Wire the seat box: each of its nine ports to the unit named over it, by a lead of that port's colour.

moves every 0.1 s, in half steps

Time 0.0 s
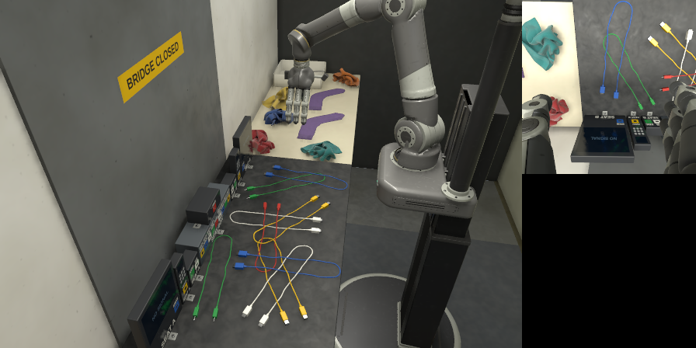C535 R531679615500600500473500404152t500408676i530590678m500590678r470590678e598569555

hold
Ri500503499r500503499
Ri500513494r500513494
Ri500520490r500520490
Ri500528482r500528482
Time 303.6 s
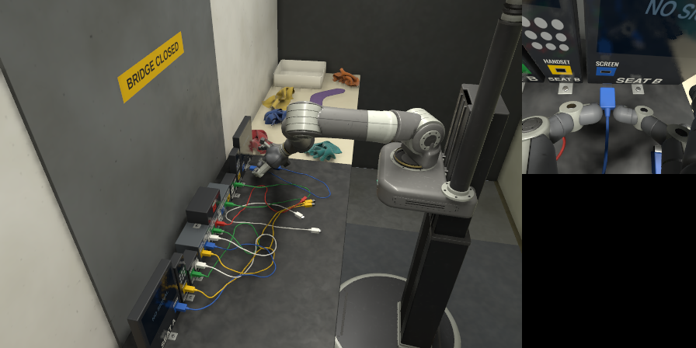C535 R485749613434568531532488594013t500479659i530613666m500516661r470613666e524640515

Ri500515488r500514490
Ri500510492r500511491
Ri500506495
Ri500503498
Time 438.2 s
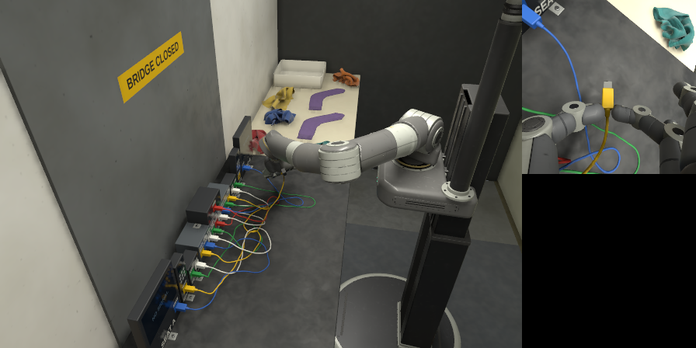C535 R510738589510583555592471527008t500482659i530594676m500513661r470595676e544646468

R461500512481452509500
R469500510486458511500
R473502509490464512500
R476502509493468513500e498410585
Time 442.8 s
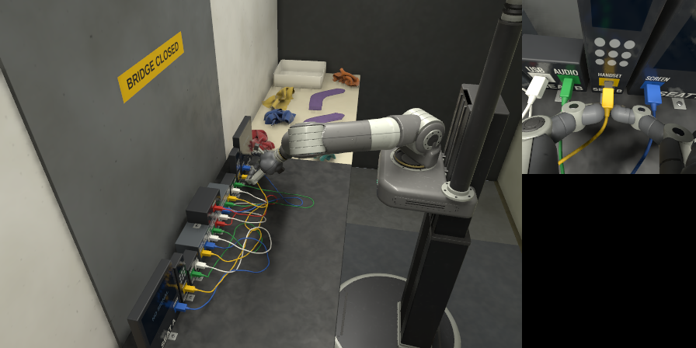C535 R476749598428567520523496597008t500482659i530626655m500513661r470626655e526649501

R494500503
R494500503
R493500504
hold
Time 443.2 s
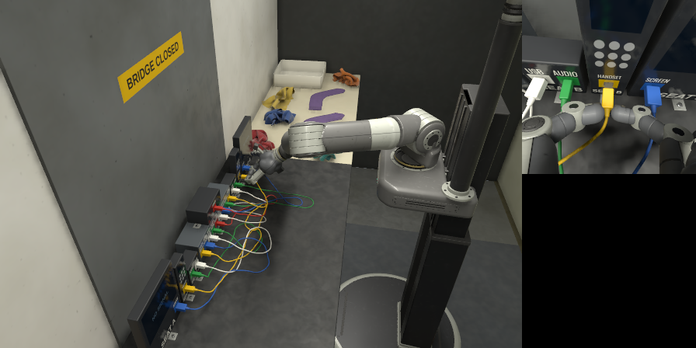C535 R476749598428567520523496597008t500482659i530626655m500513661r470626655e526649502

hold
hold
R493502501
R489504503
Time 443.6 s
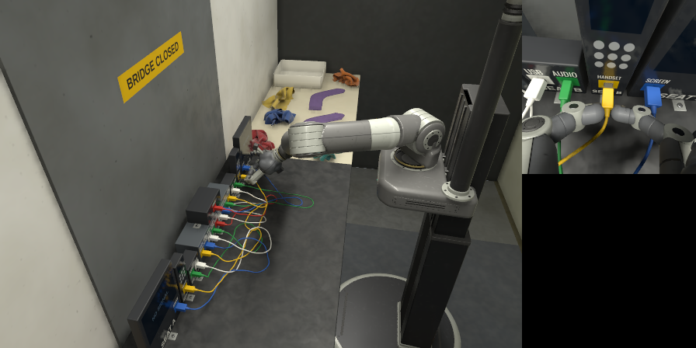C535 R475749598428567520523496597008t500482659i530626655m500513661r470626655e526649502

R486504502
R486504502
R486502502
R486502502
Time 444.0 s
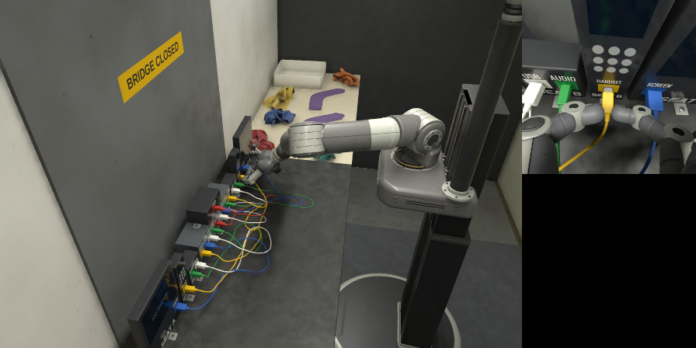C535 R473749599428567520523496597008t500482659i530626655m500513661r470626655e525649502

R486502502
R486504502
R486504502
R487502501
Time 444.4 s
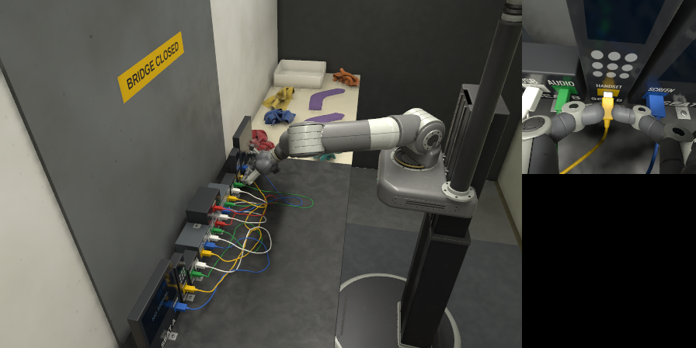C535 R472750599428567520523496597008t500482659i530626655m500513661r470626655e525650503

R490500501
hold
hold
hold
R497500500
